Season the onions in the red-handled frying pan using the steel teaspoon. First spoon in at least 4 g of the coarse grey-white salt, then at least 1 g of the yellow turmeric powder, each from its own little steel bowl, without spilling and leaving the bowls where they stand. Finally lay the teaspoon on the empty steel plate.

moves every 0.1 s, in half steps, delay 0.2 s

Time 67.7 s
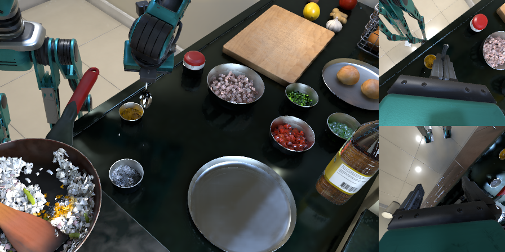C550 R392595395500600500600500509094e318535387 L489635402491582556599504510006e513572440

L474528511523480506500e494522477
L485530503514488503500
L494532499506494501500
L499530496498500501500
L501526497493504500500
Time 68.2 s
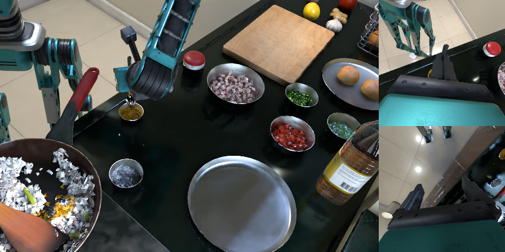C550 R392595395500600500600500509094e318535387 L480643406474564572594502533006e510576430

L502520506479508497500
L503514515466514497500e523508562
L505512518459518497500
L507514517457518498500
L509516513457520501500
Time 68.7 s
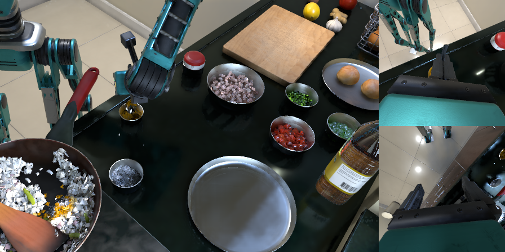C550 R392595394500600500600500509094e318535387 L480650407478574564596505527006e512578435

L511518509461524503500
L512516499469530504500
L512512489478536503500
L511510488483532504500
L509510492486524505500
